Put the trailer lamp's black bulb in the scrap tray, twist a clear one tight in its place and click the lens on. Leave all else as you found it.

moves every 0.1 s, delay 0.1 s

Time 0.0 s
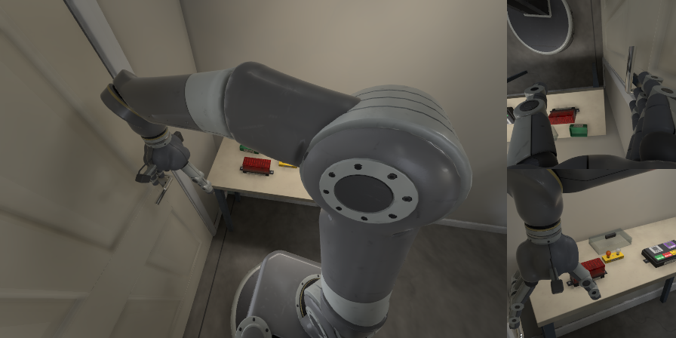C552 R438616327500600500405500532152t500408676i530590678m500590678r470590678e521531276

hold
B505500494
B517500479
B531499461
R503501505 B541498449
B543498447
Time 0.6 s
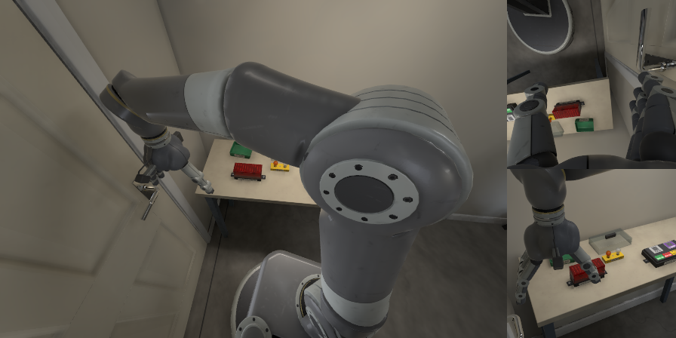C552 R438617328500600500405500532152t500408676i530590678m500590678r470590678e521531276

R501499500 B538498454
B526499468
B512500486
R498499496
hold
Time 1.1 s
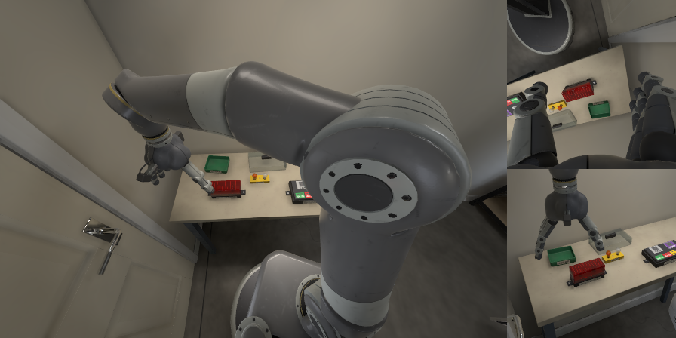C552 R438616328500600500405500532152t500408676i530590678m500590678r470590678e521531276

R500500500
hold
hold
hold
R504505505500506500500t500508500i500492500m500492500r500492500
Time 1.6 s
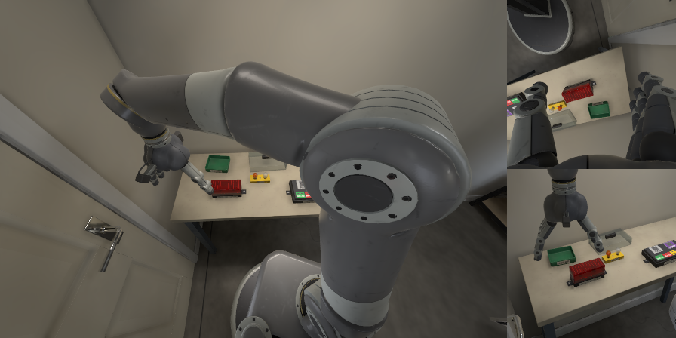C552 R438616328500600500405500532152t500408676i530590678m500590678r470590678e521531276

R509511510500512500500t500512500i500488500m500488500r500488500
R515519517500520500500i500489500m500489500r500489500
R519524521500526500500t500509499i500490499m500490499r500490499
R520526524500528500500t500507499i500489499m500489499r500489499
R520527524500529500500t500507500i500489500m500489500r500489500
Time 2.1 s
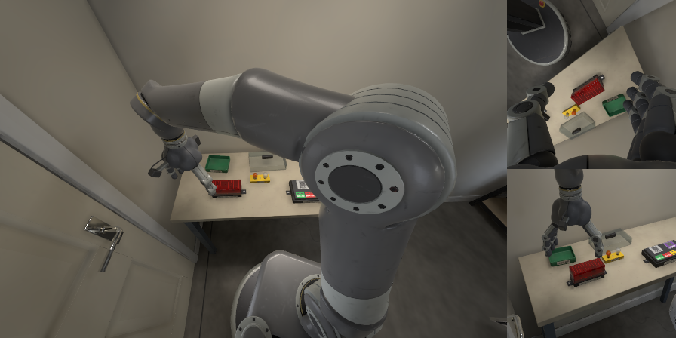C552 R445625336500600500422500562131t500421676i530575678m500575678r470575678e521532278

R521527524500529500500t500507500i500488500m500488500r500488500
R521527524500529500500t500507500i500494500m500494500r500494500
R521529524501529500500t500508500i500495500m500495500r500495500
R521532523501528500500t500508499i500497500m500497500r500497500
R518534521501524501500t500499500
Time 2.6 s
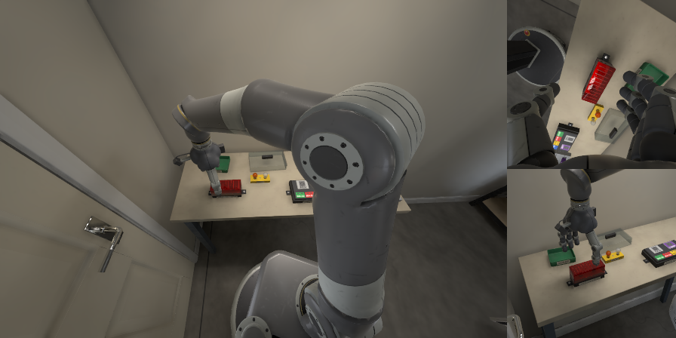C552 R456641349501600500467501594109t500431676i530563678m500563678r470563678e521534284

R516535519501520500500t500511501i500491500m500491500r500491500
R512529514500514500500t500504500i500499500m500499500r500499500
R507521508500508500500t500509500i500497500m500497500r500497500
R504511503501504500500t500500499i500503500m500503500r500503500
hold
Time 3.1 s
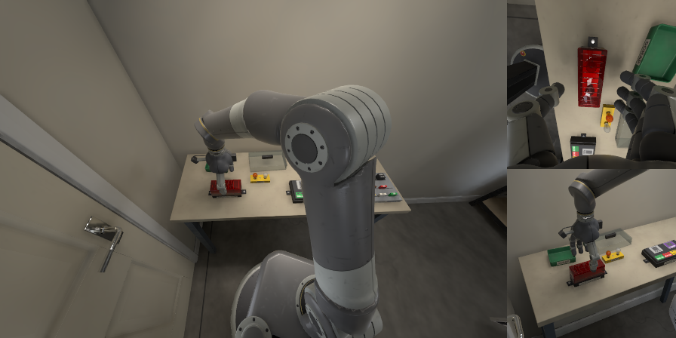C552 R463657357500600499496501600096t500439676i530558678m500558678r470558678e519538292

R500499500
hold
Ri500501500m500501500r500501500
hold
R500507499t500510500i500492500m500492500r500492500
R501519498t500513500i500488500m500488500r500488500
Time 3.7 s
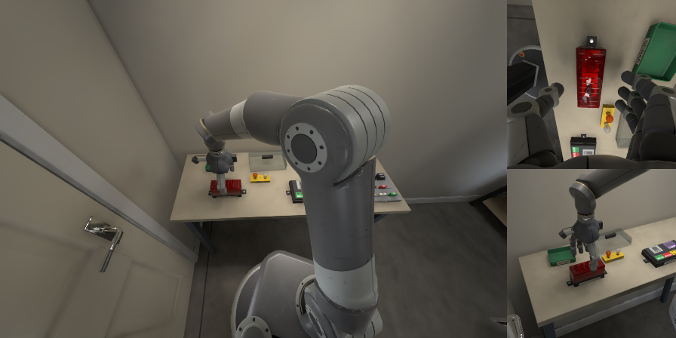C552 R463657357500600500496500600100t500437676i530560678m500560678r470560678e519539292

R501526498i500488500m500488500r500488500
R500526499i500488500m500488500r500488500
R500520499t500505500i500488500m500488500r500488500
R500513499t500510500i500488500m500488500r500488500
R500506500t500511500i500488500m500488500r500488500
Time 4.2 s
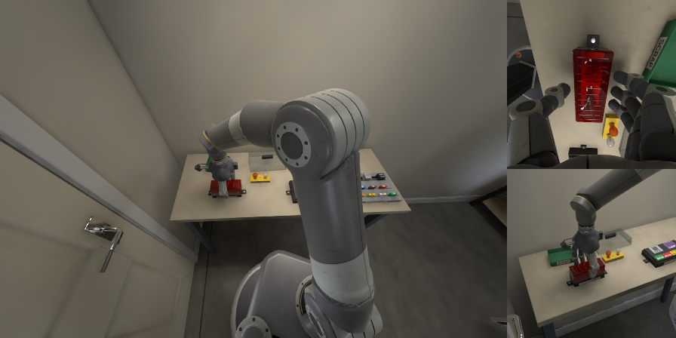C552 R463669356500600500496500600069t500450676i530542678m500542678r470542678e516542297

Rt500512500i500495500m500495500r500495500
Rt500512500i500495500m500495500r500495500
R501500499t500506499i500497499m500497499r500497499
Rt500515496i500490498m500490498r500490498
Rt500525492i500484496m500484496r500484496
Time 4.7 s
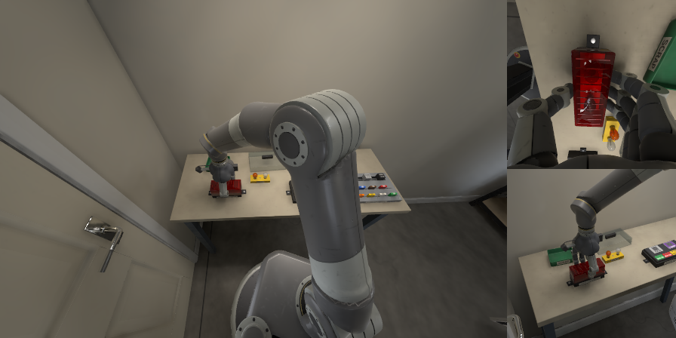C552 R463670356500600500496500600052t500460676i530535678m500535678r470535678e516542297

Rt500526491
R501495500t500528491i500482496m500482496r500482496
R501491500t500528491
R500486500
R500483499
R499475500
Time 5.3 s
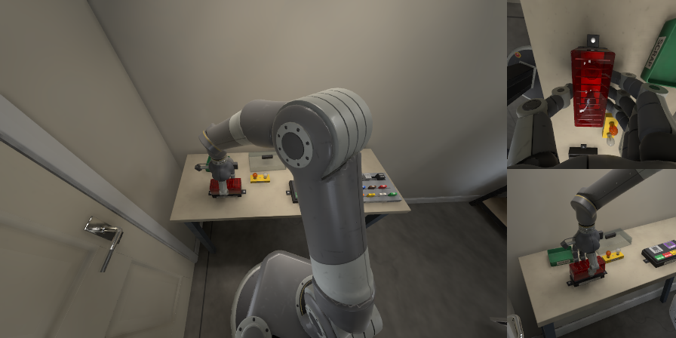C552 R463666356500600500496500600050t500461676i530534678m500534678r470534678e516541296

R498466500500498500500
R489468499500488500500
R479477497499477500500
R474489497499471500500
R473496497500469500500
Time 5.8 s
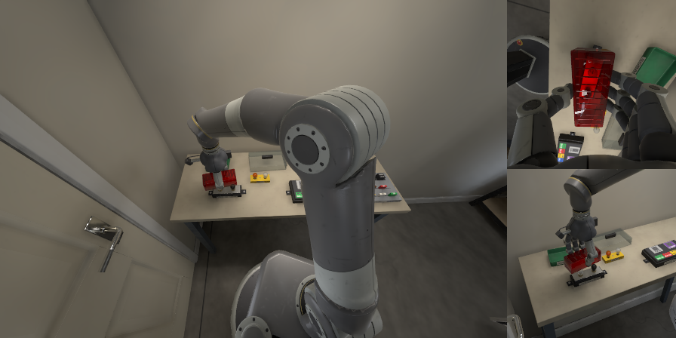C552 R457652355500600500472500596050t500461676i530534678m500534678r470534678e518538292

R473499497500469500500
R472500497500470500500
R472500497500470500500
R472500497500469500500
R473500497500469500500
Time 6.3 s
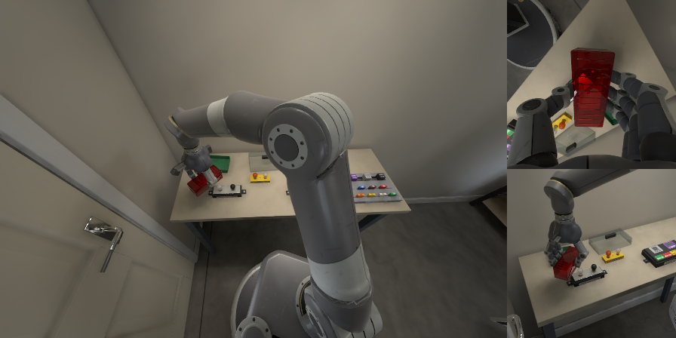C552 R440652354500600500419500559050t500461676i530534678m500534678r470534678e512545299

R473501497500470501500
R473502496500470501500
R474506496500470500500
R477519497500474500500
R481530498500479501500
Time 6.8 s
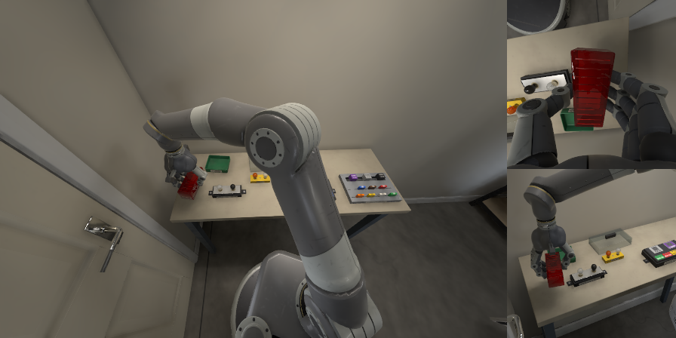C552 R426654352500600500401501511050t500461676i530534678m500534678r470534678e506550303

R490531499501488501500
R497524499
R501513499
hold
hold
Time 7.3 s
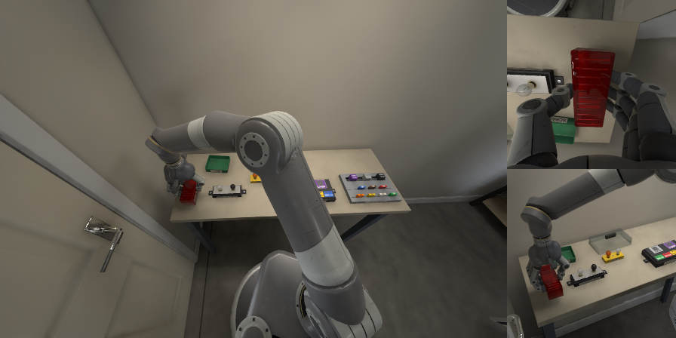C552 R422667352500600500400500496050t500461676i530534678m500534678r470534678e502557308

hold
hold
hold
R500507500
R500514500
R500517500
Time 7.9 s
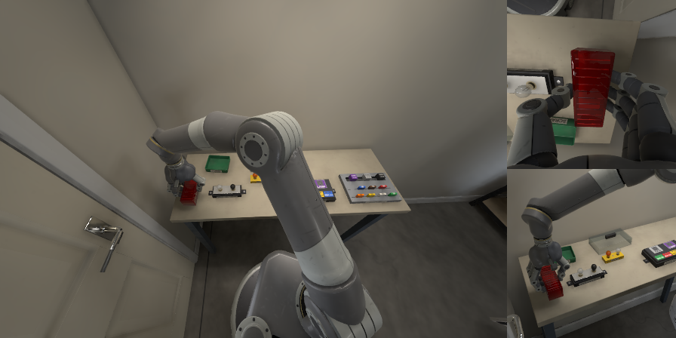C552 R422670352500600500400500496050t500461676i530534678m500534678r470534678e501558309

R500516500
R500513500500499500500
R500508500
R500504499
hold
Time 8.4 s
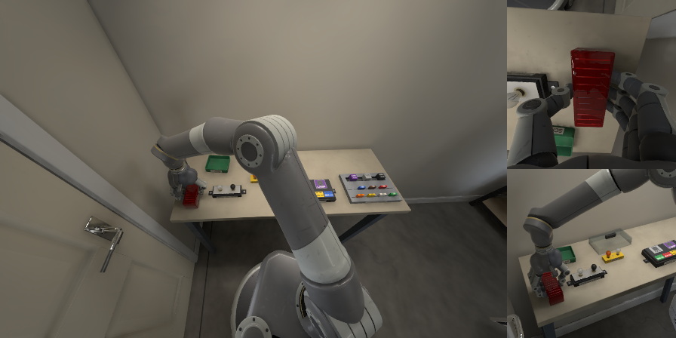C552 R422676352500600500400500496050t500461676i530534678m500534678r470534678e500561311

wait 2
Rt500515496i500491498m500491498r500491498
R501499500500499500500t500501500i500499500m500499500r500499500
R501499500500498500500t500499500i500502500m500502500r500502500
R500500500t500498500i500503500m500503500r500503500
R500500500500499500500t500497500i500504500m500504500r500504500
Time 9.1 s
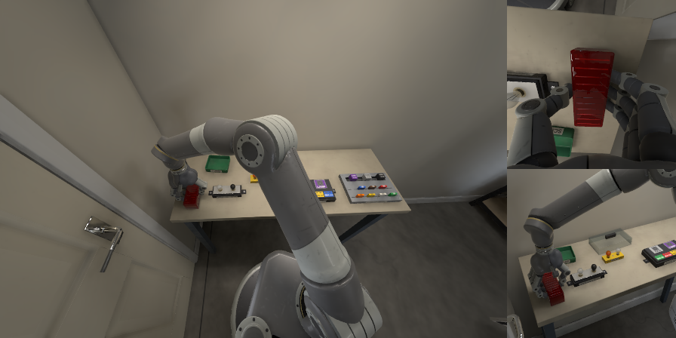C552 R422676352500600500400500494054t500458676i530536678m500536678r470536678e500561311

R500498500500498500500t500493500i500509500m500509500r500509500
R500491500t500488500i500513500m500513500r500513500
R500482500t500492500
R501471500
R502465500
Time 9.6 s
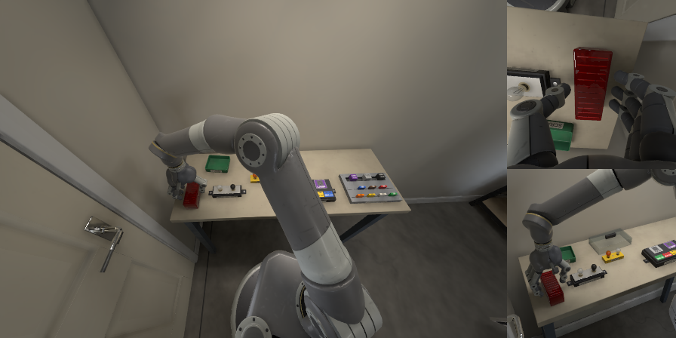C552 R422668352500600500400500492077t500449676i530549678m500549678r470549678e502558309

R510466501
R520472502
R529482503
R534490504
R529495503
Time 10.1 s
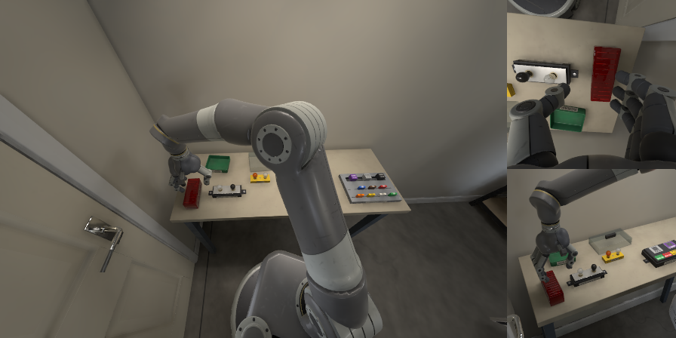C552 R434656353500600501400500492077t500449676i530550678m500550678r470549678e512548304

R521497502
R511499501
hold
hold
hold
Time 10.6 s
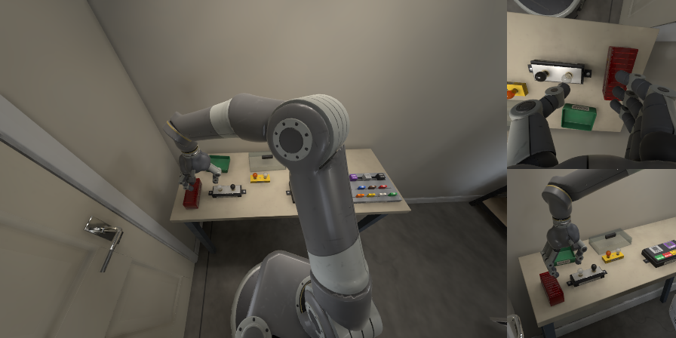C552 R440655354500600500400500492078t500449676i530550678m500550678r470549678e515546302

Rt500499500
Rt500493502i500511501m500506501r500511501
Rt500480504i500531500m500519503r500531500
Rt500467502i500551494m500531502r500551494
Rt500469500i500556484m500532499r500556484
Rt500475497i500542482m500524497r500542482
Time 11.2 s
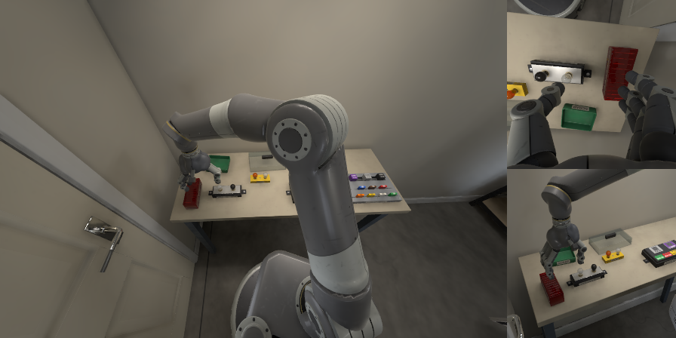C552 R440655354500600500400500492111t500432679i530577679m500567681r470577679e515546303

Ri500522487r500522487
Ri500513490r500513491
Ri500508493r500508493
R501499500500501500500t500503499m500496500r500506495
R505499500500506500500t500511499m500488499
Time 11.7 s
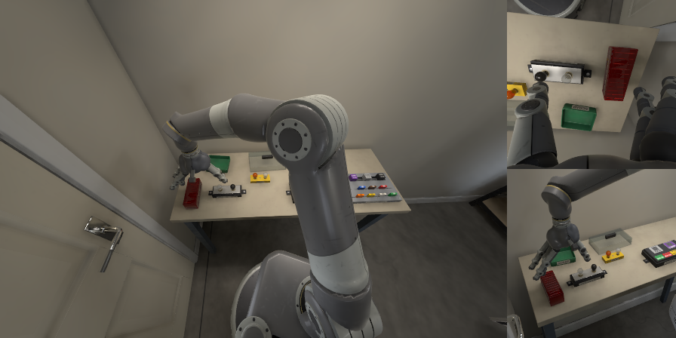C552 R440655354500600500400500492152t500408677i530623658m500590678r470622659e515546302

R511500501500513500500
R517500501500521500500t500510499m500490499
R522500502500527500500t500508500m500489500
R524499502500529500500t500508500m500487500
R525500502500530500500t500507500m500487500
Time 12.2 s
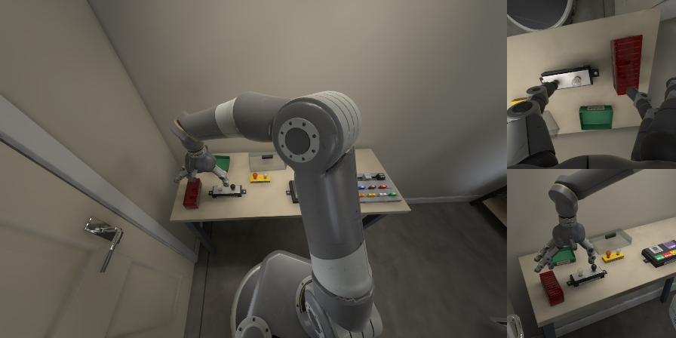C552 R448655354500600500404500528127t500422676i530625657m500573678r470625657e519542298

R525500502500530500500t500507499m500488500
R524499502499530500500t500507499m500488500
R524500502499530500500t500507499m500487500
R524501502500530500500t500508500m500488500
R525503502500530499500t500509500m500495500
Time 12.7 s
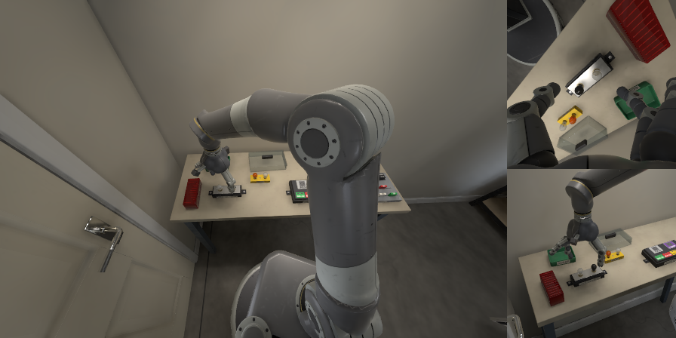C552 R460655355500600500431500573101t500432676i530625657m500556678r470625657e522539293

R523505502500528499500t500510500m500495500
R516513502500520500500t500510500m500496500
R509517501500511500500t500510500
R504512500500505500500t500510500
R501504500500501500500t500499500m500497500
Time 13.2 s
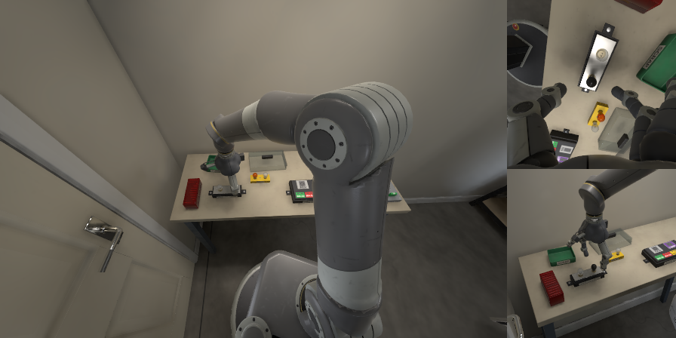C552 R471661356500600500470500595078t500445676i530625657m500547678r470625657e523538292

Rt500505500i500497503m500487499r500497503
Rt500503500i500500501m500499500r500499500
R500501500t500507499i500499501m500494499r500498501
R500507500t500503500i500501499m500498501r500501499
R500514500t500509500m500489500
